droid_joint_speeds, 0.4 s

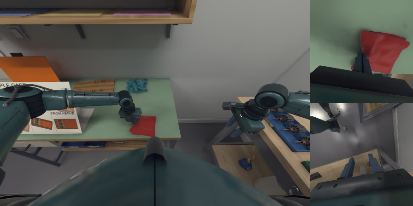R joints 70 84 -83 127 81 -81 -41, 330 -344 153, 0 1 -100, 100 -9 0, 42. L joints 76 33 -106 94 77 -64 58, 444 126 28, 1 -6 -100, -12 -99 6, 2. Torso joints 470. Base. Head 0 48. Camera 108 0 576, 67 0 -74, 0 -100 0

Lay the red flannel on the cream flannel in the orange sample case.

[0.00, 0.00, 0.00, 0.00, 0.00, 0.00, 0.00, 0.62, 0.11, 0.02, 0.03, 0.09, 0.10, -0.04, 0.07, 1.00, 0.001, 0.000, 0.000, 0.000, 0.00, 0.00]
